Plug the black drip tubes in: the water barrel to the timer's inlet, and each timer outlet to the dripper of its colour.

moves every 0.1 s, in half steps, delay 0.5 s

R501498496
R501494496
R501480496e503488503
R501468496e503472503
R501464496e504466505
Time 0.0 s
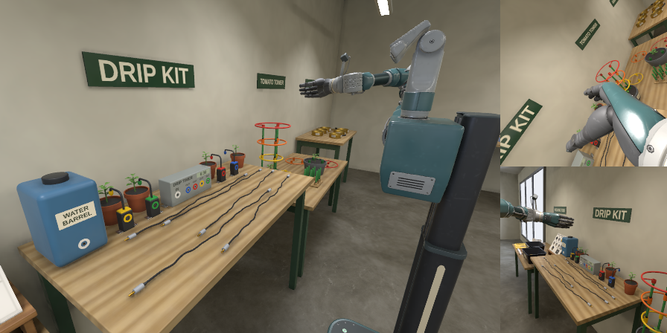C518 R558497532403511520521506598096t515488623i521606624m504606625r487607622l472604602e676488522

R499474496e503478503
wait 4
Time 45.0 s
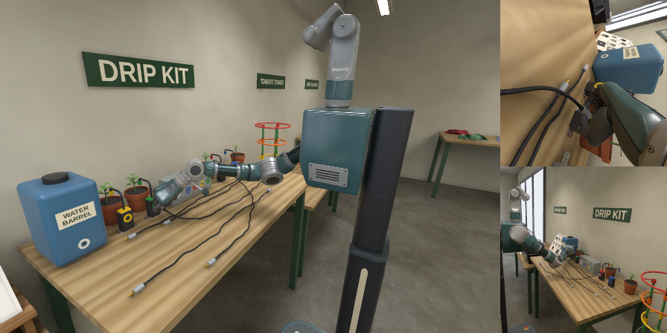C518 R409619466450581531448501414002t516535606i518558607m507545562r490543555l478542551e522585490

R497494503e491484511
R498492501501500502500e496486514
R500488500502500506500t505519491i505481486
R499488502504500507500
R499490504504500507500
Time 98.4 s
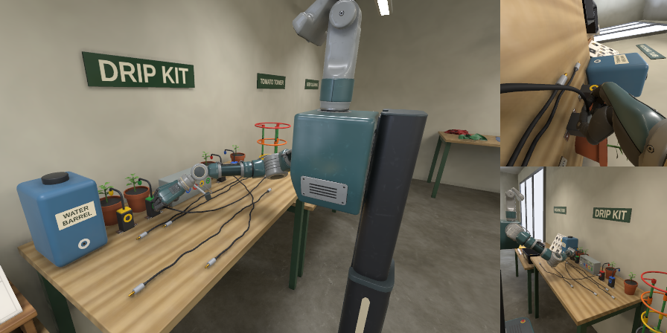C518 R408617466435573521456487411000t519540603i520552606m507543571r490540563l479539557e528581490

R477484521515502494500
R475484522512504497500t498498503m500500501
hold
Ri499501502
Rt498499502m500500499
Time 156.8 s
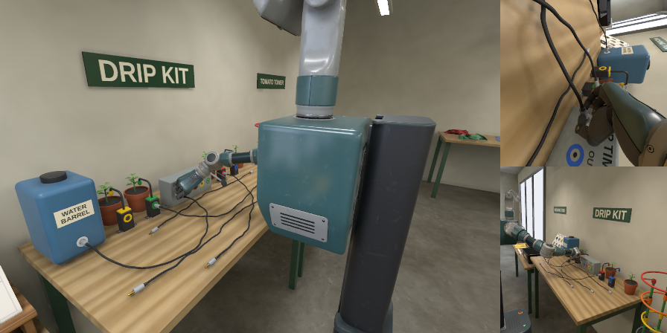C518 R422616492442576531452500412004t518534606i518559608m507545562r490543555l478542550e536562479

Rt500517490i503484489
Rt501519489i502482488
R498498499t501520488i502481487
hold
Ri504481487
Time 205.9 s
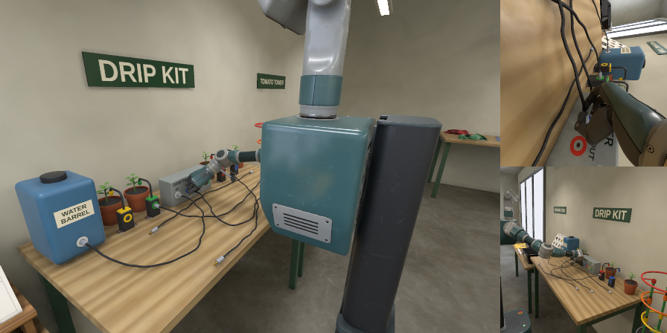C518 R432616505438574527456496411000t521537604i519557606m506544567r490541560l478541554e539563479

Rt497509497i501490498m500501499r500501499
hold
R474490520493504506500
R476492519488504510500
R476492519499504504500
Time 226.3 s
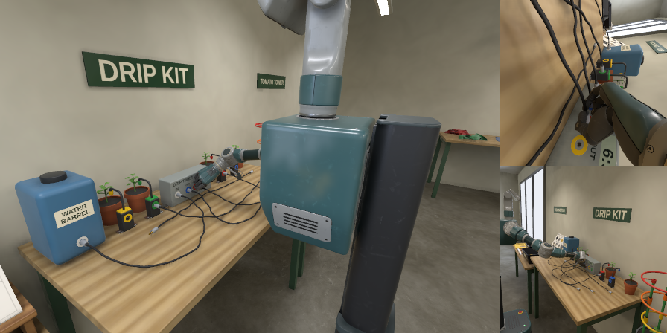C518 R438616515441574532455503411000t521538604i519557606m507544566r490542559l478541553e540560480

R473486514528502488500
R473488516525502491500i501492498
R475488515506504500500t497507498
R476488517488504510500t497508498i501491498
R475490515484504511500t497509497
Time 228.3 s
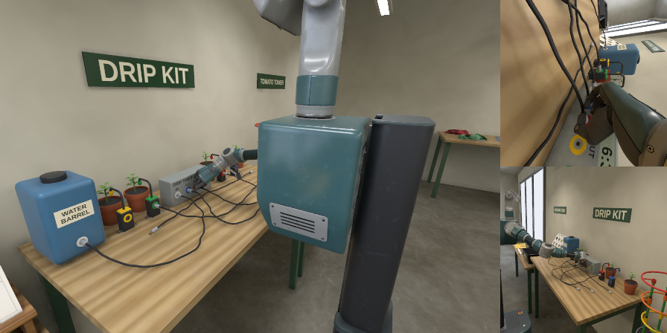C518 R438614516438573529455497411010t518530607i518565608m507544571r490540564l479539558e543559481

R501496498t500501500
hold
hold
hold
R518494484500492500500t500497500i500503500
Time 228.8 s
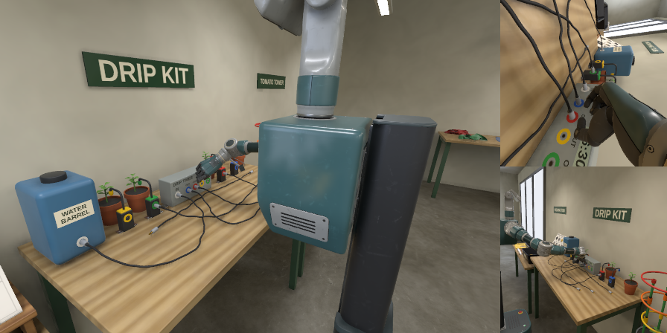C518 R441605516439573531455500411012t517527606i517566608m506544574r490540566l478539559e548555482

R533488468500482500500t499493500i499506500
R531486448501472498500i499506500
R512490432501466498500e501492502
R484498419499464498500t500499500
R461502413499464496500
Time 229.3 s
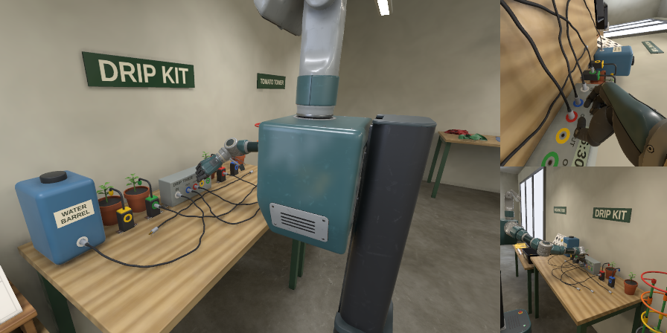C518 R442605516439573531455500411012t517528607i517566608m506544574r490540566l478539559e549555482

R449506408499464496500
R450504410499464498500
R450504410499464498500e431510490
R450504410499464498500
R448504411501464498500
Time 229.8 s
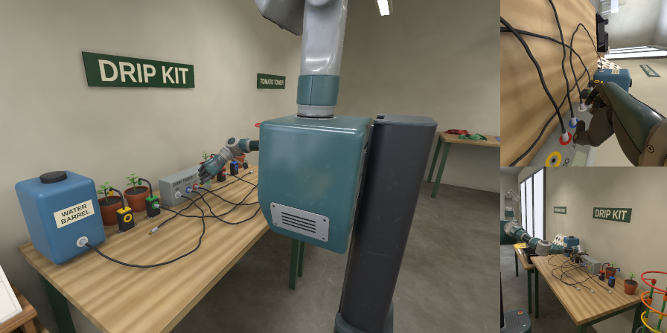C518 R444603500434574514480501402021t517522607i517572608m506544574r490540566l478539559e548555482

R450506410501464496500
R448504411501464496500
R448504411499464498500e410502467
R448504411499464498500e406498460
R451504414499466498500e406498454
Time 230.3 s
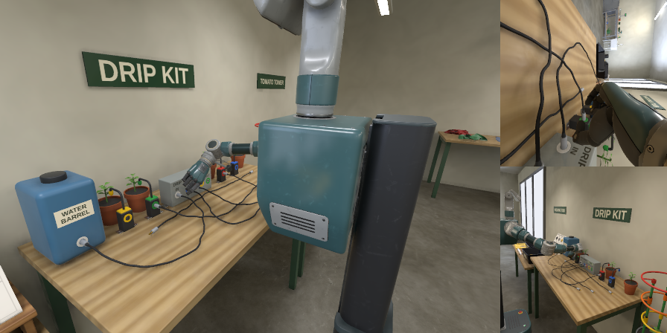C518 R431605477435575493512501401021t517522607i517572608m506544574r490540566l478539559e530558479

R458504424501470498500e418498452
R467504443501478498500e434496458
R479500462500486500500
R489498474500490500500
R496498485
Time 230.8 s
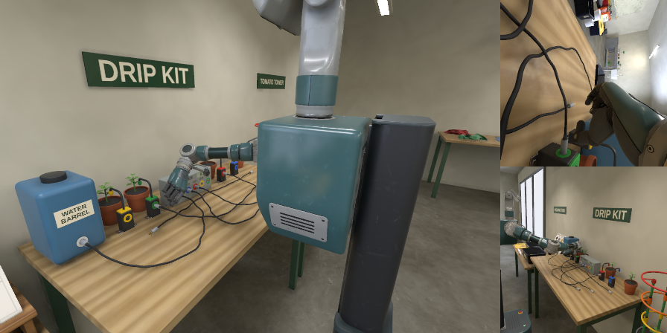C518 R417607453442577473543500410021t517522607i517572608m506544574r490540566l478539559e508559470

R497500490
R499500496500500500500
hold
R501498498
hold
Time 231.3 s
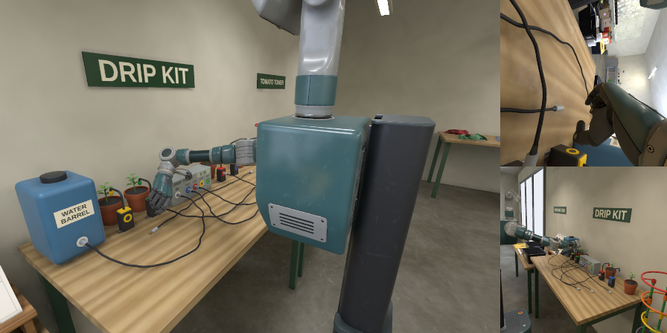C518 R411607442448578464557500418021t517522607i517572608m506544574r490540566l478539559e498558464

R501502498
R498522494
R495544489500502500500
R494560485
R495562489502504499500
R495554491
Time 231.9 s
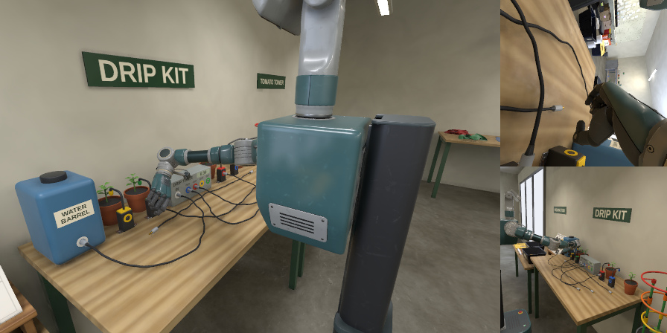C518 R411608442448578464557500418021t517522607i517572608m506544574r490540566l478539559e497558463

R499544496
R501530496
R503524497
R501516498
R501512498
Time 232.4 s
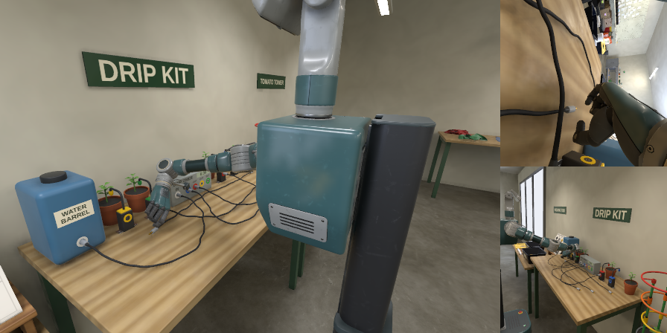C518 R409621440448578465555500417021t517522607i517572608m506544574r490540566l478539559e494564458

R501506498
hold
R503504497
hold
hold
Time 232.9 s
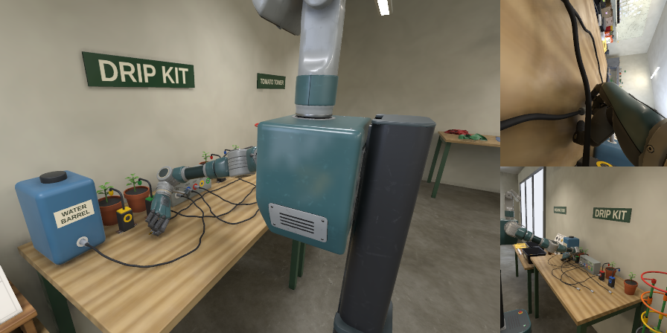C518 R408628440448578465555500417021t517522606i517572608m506544574r490540566l478539559e492566454

Rt501505500i501495500
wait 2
R501504498i501495500
hold
Rt501501501
Rt500502501i500496501
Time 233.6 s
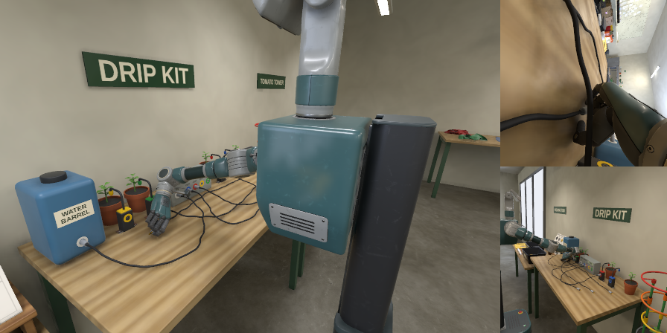C518 R409628440448578465555500417019t516524606i517571607m506544574r490540566l478539559e492566454

Rt500503501i500496501
Rt501503500i501496501
Rt501503500i501495500
Rt501503500
Rt500501499i500497499
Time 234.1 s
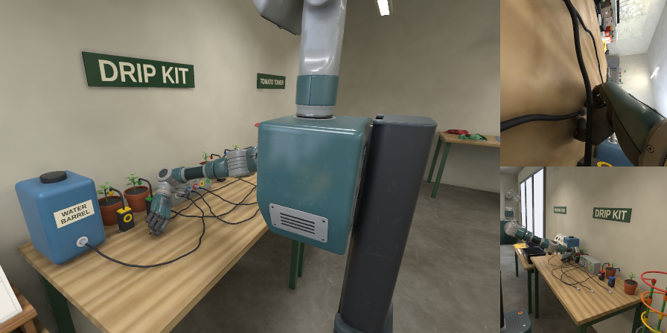C518 R409628439448578465555500417013t517527606i518566607m506544574r490540566l478539559e492566454

R502506499t502509495i502490495m500500497r500500498l501500498
Rt502517491i503484491r500500497
Rt503518491i504483491m500500497l501500497
Rt502516493i503483491m500500497r500500497
Ri504482491m500500497r500500497l500500498
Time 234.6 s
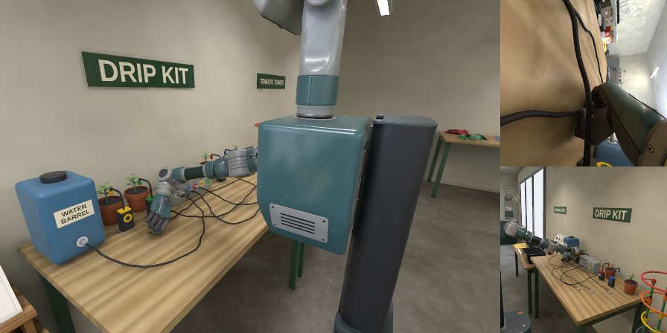C518 R409627439448578465555500417008t517531607i518563608m506544574r490540566l478539559e491566454

Rt502515493m500500497r500500497l500500498
Ri504482489m500500497r500500497l500501498
Rt501515492m500500497l500501498
R501498496m500500497r500501497l500501498
R502486491501500502500
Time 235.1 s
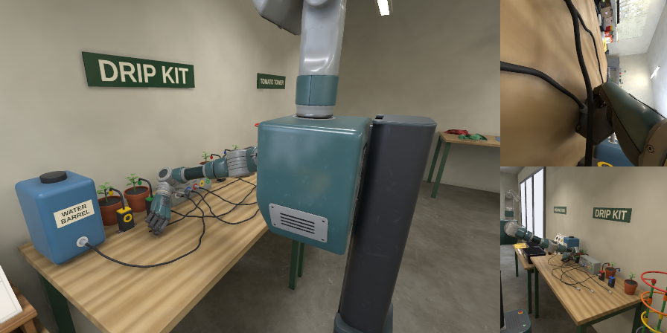C518 R409628439448578465555500417001t518536604i518560606m506544570r490540562l479539556e491566454

R501468481499498502500i504481488m500501498l500501498e514488519
R503450468499498502500t500511495i503485491m500501498r500501498
R506448446497496503500t500507497i502488494m500501498l500501498
R508458423497494505500t500504498i501491495m500501498l500501499
R509470406497492505500r499502499
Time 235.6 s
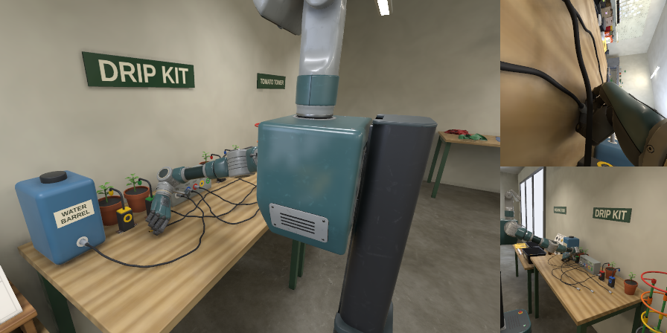C518 R409628440448578466555500417001t518536604i518560607m506544565r490541558l479541553e492566455

R511480399497490505500
R513490399497490503500t500508497i502490494m500500501e500508494
R516494400t500506498i502492495
R518496400498494501500
R520500399499494502500
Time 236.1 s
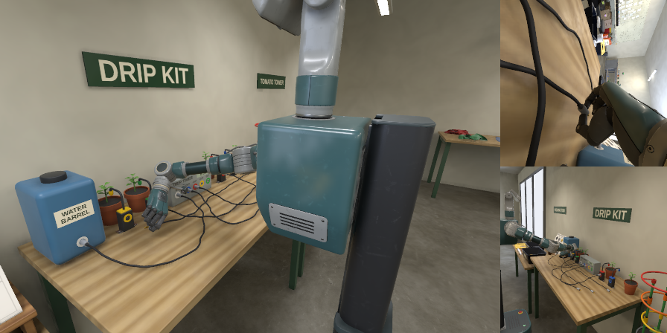C518 R409617427447576462558501419003t518535605i518559607m506545562r490542556l478542550e498566460

R520500399499492502500
R520500399499494502500e486512479
R521502398498494501500e483512476
R521502398498494501500e482512474
R518502410498494501500e482512472
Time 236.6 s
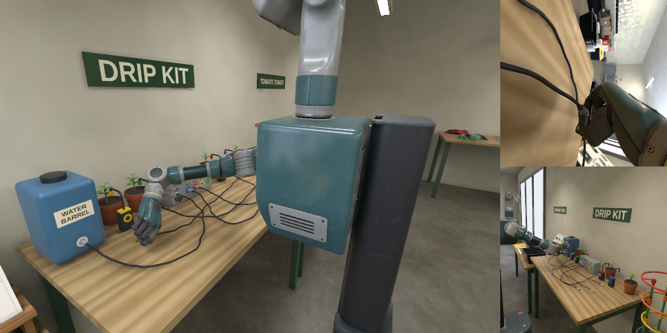C518 R413615401448574457564500423003t518534605i519559607m506546563r490543555l478542550e497569458

R515500427499496502500
R510500447499496502500
R507500465
R504498478
R503500489
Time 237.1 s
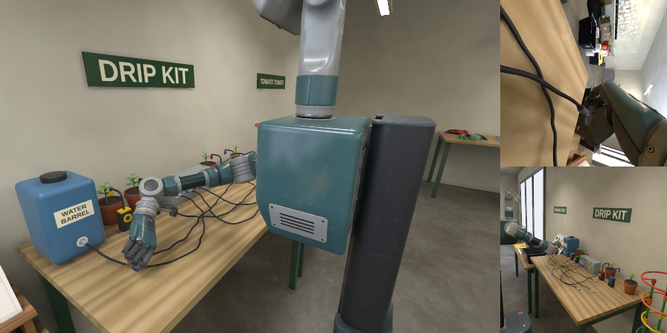C518 R418615376450573454568500427003t517534605i519559607m506546563r490543555l478542550e493572452

R503500495
hold
hold
hold
hold
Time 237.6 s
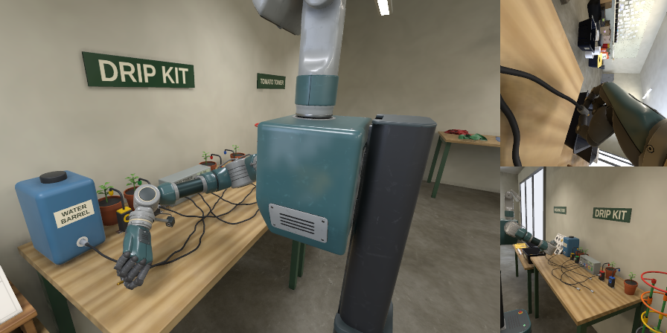C518 R420615366450572452569500428003t517534605i519559607m506546563r490543555l478542550e492573449

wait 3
R511500487
R521498471
R537498454
R545496446e502502499
R543496453
R529494469
R512494497498508501500
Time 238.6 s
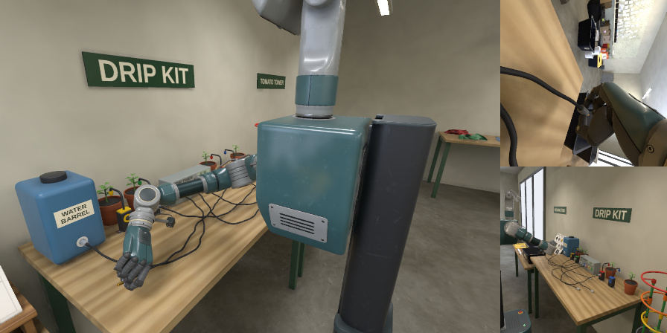C518 R421615364450572452569500428003t517534605i519559607m506546563r490543555l478542550e492574449

R500490521497518503500
R493484543497528505500
R490480555497534505500
R488480560497538505500
R486484560497538505500e542484544
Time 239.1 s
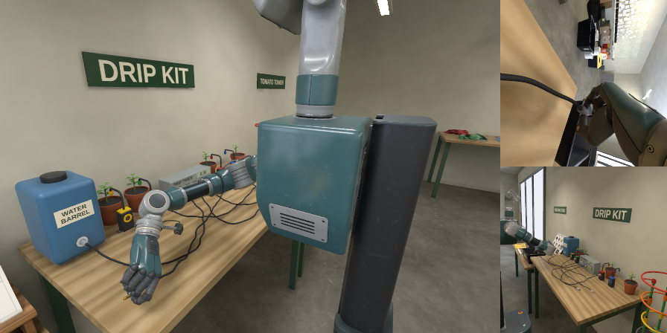C518 R430614354450572452569500428003t517534605i519559607m506546563r490543555l478542550e494574450

R481486566497538505500e539480541
R477486573499538502500
R471488581499538498500
R467490588501538496500
R464494593501538496500
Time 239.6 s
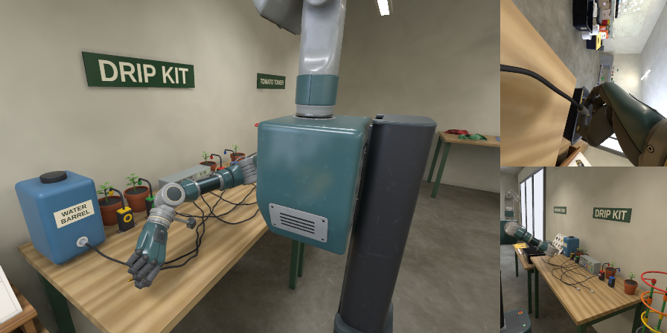C518 R427610368436569466547500412003t517534605i519559607m506546563r490543555l478542550e504572461

R462494594501538498500
R461494592501538498500
R461496592501538496500
R461496592501538496500
R460496594501538496500
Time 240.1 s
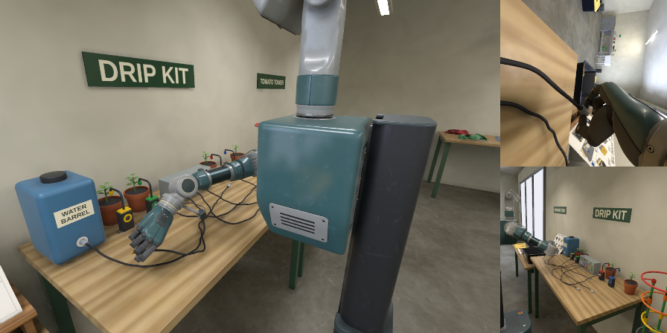C518 R420607390428569489515499401003t517534605i519559607m506546563r490543555l478542550e512568469

R459496592501538496500t501507498i501491494r500500501
R459496590501538496500t501506498i501492495e497490503
R458498578501536498500t501508497i502490493e487492497
R455498562501532498500t501507497i502491494
R463500539499522498500t501508497i502490494
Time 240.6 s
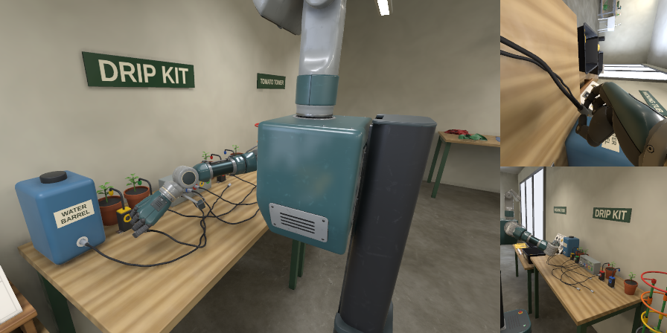C518 R410606415431571512481499402003t517534605i519559607m506546563r490543555l478542550e516565472

R472500520500514500500t500510496i502488493
R484502509502508499500t500509496i502489493r500500499
R490500503502504499500t500505498i502492495
R494500502502502499500
R498500499500502500500
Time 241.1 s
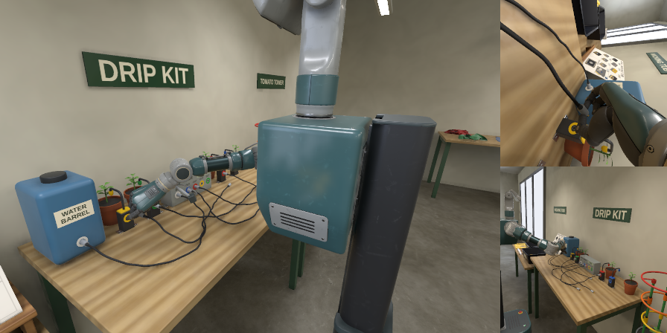C518 R399606436441574532452500412003t519534605i519559607m506546563r490543556l478542550e513564471

hold
hold
hold
R501498498
R501500498
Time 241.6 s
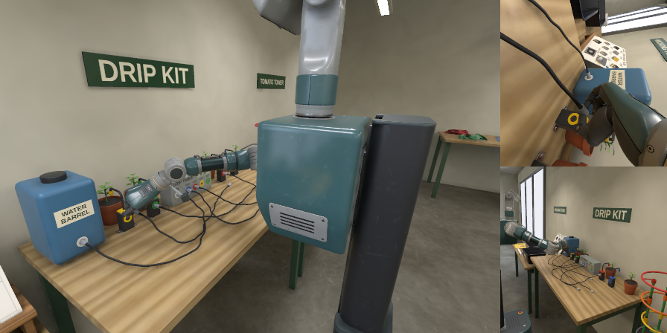C518 R395606439443574536447500415003t519534605i519559607m506546563r490543555l478542550e511564469

R496512501499500498500
R492528502498500494500
R488540503496500493500
R487542504496500493500
R491532505496500495500
R494520502
R499508498499500498500
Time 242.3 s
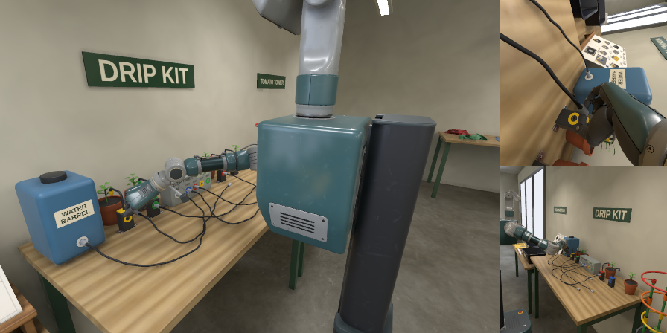C518 R395608440444575535447500415003t519534605i519559607m506546563r490543555l478542550e509565469

R501502496
hold
hold
hold
hold
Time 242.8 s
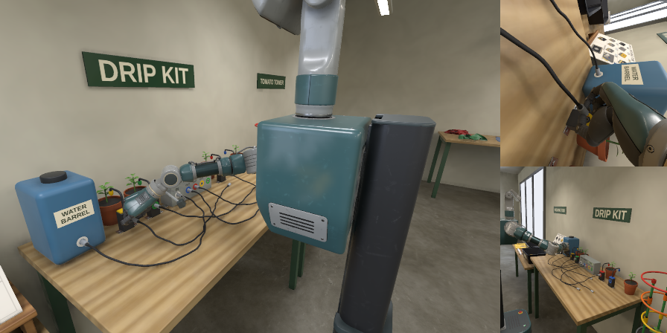C518 R392617441447578533447500415003t519534605i519559607m506546563r490543555l478542550e507567466

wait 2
R498500499501504502500
R496502501502508506500
R496504501504510507500
R496504501504510505500
R494500502501508504500
R492498502t499505499
R492498502
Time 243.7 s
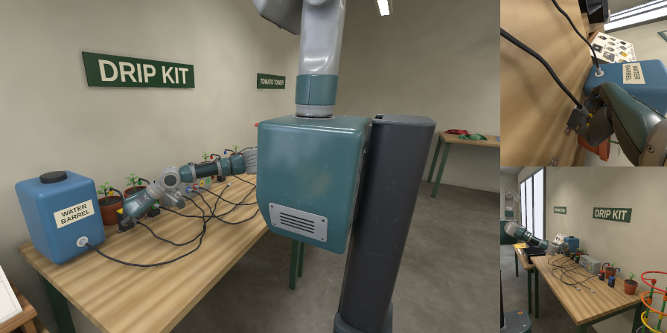C518 R391617441448578534445500417003t519534605i519559607m506546563r490543555l478542550e507567466

R492498502
R494498502
R496494501t500508497i502490494
R498492501503500503500
R498492501506498507500
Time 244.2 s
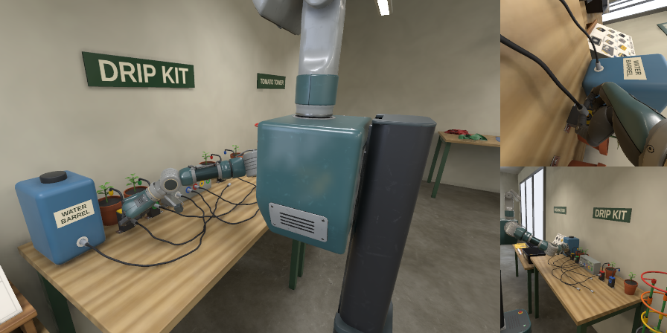C518 R390617443447576538440499420004t518534606i519559607m506546563r490543555l478542550e506569464

R498494501504500507500t500510496i500490494l500500501
R498494501504500505500t501512495i500488493
R498496501t501514494i501487492
Rt501516493i502485491
Rt502518491i504484490
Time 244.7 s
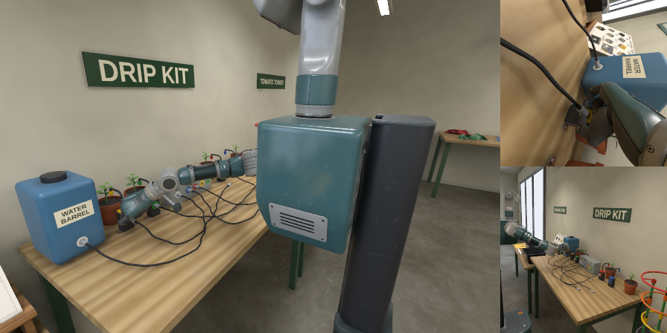C518 R388616444446574539441499419003t518534606i521558606m506546563r490543555l478542550e506569464

Rt502520489i504482488
hold
hold
Rt502519490
R498498501503500503500t503524486i505478484
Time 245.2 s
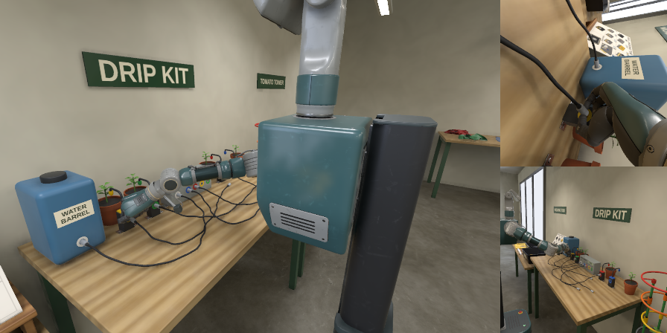C518 R388616444444572540441499419002t518534606i519558606m506546563r490543555l478542551e506569464

R495498504507500510500t503525485i505477483
R491498507509500516500t503525484i505477482
R490498507509500518500
R490496509508500512500
hold
hold
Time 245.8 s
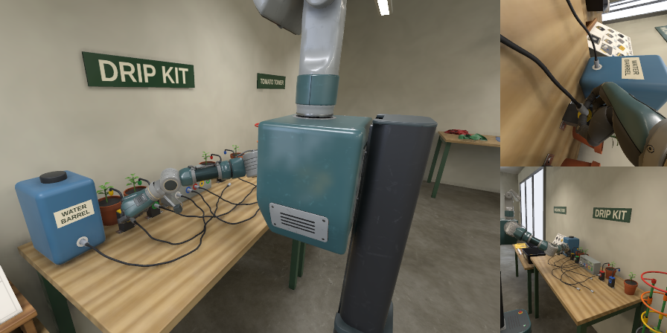C518 R388616444443571541441499419002t518535606i519558606m506546563r490543555l478542551e507570464

Rt503522487i504481488
Rt503520486i504482488
Rt503521485i504481487
R501498498t504522483i505479485
hold
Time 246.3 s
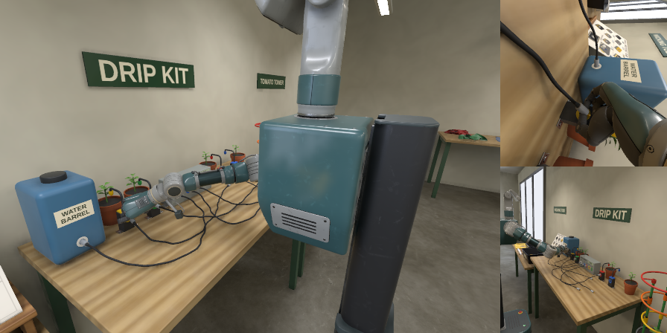C518 R387615446436562545441498419000t519542602i520552603m506546563r490543555l478542551e509573463

R500500500t504523481i505478483
Rt504524481
Rt503520484i504482486m500500498r500501498l500501498
R501500498t502516488i503486489m500501497
Rt502512491i503490492r500501498
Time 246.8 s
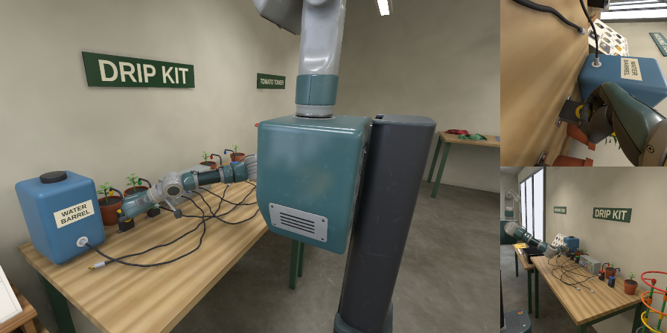C518 R386615445436563545441498419000t518542605i520551606m506546563r490543555l478542551e509573463

Rt500507494i501494495m500501498r500501498l500501498
Rt500502498i501499499m500501498
R501498496t499497500i500502501m500500499r499501500l501500500
Ri499503502m500499502r499500501l500499501
Rt499495501i499505502m500499505r500499503l501499503
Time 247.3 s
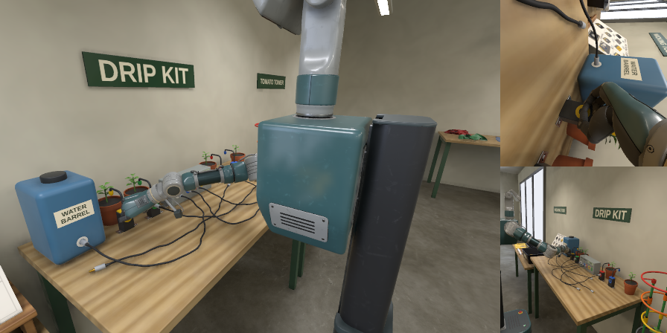C518 R386615446436563545441498419000t518542605i519551606m506546560r490544554l477543549e509573463

Rt500492501i499510502m500498506r500499505l502496507
Rt500490501i499511501m500499508r500497508l502496510
Ri499509501m500499510r500498506
Rt500497501i499506501m500499508
R501500496500498500500i498504500r500500502
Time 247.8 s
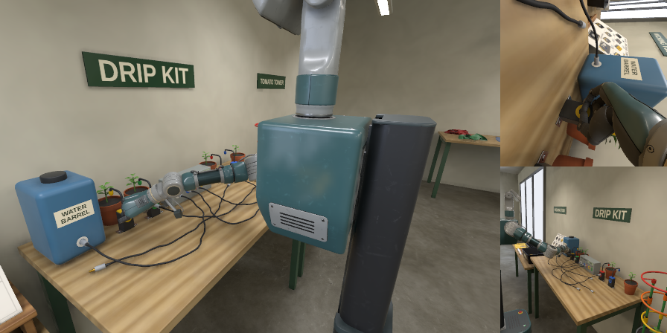C518 R386615446436563545441498419000t517538605i520554607m506546561r490543554l477543549e509573463

R509502489498494494500t500501500m500500502r500500502l500500501
R518502484495488491500i498501501r500500502
R523502479494486487500i499498501r500500502
R525504478494484487500i500497500r500500502
R523504477494484487500t500501500
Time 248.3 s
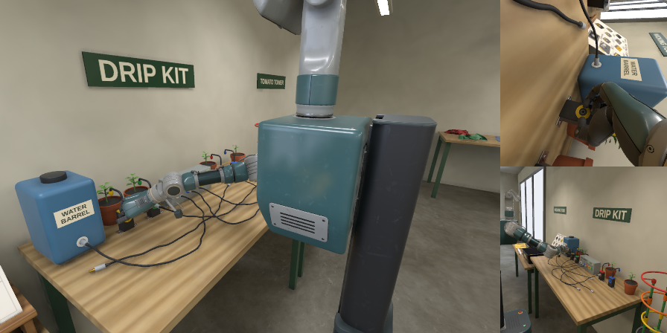C518 R387615445436563544442498419010t517529607i519565608m506543573r490541563l479539559e509573464

R521502480495486489500
R515500486498492492500
hold
hold
hold
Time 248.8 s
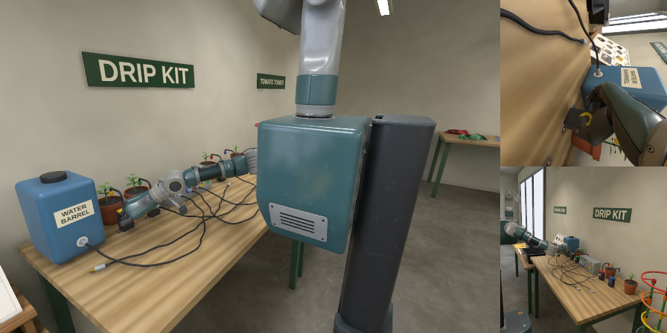C518 R392617441438571534452499412009t517530606i517564608m506544574r490541566l478539560e509566468

R515496487500490500500t500496500i500504500
R530490475500480500500t500495500i500505500
R535484461501472502500
R529482448499466502500
R511484437499462502500
R495484431501460502500
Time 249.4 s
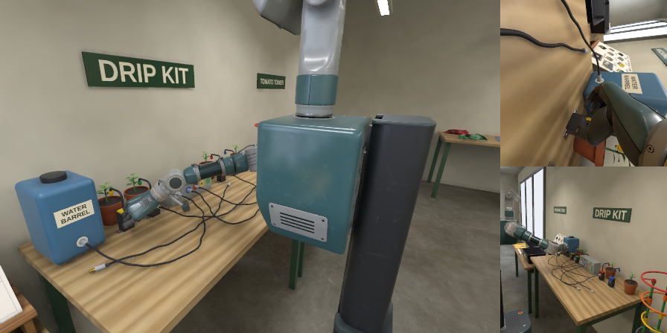C518 R393617439439573530455500411008t517530606i518564608m506544574r490541566l478539560e509564469

R483486426501460502500
R479484425501462502500
R477486425501462502500
R475484426501462502500
R475486426499462502500e440498450
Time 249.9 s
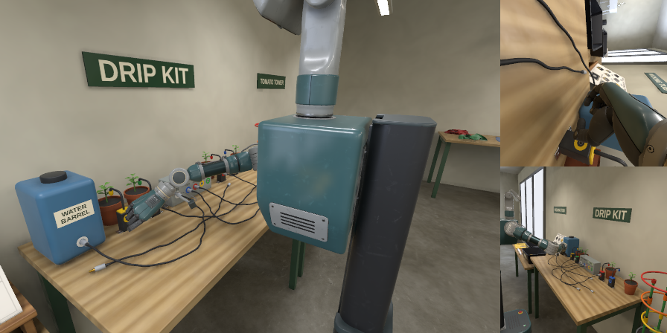C518 R399613427431572512482499402016t517526606i518569608m506544574r490541566l478539560e510565469

R475484426499464502500
R480488437501468502500
R484490450501476502500
R491494469501484502500
R495494481501490502500
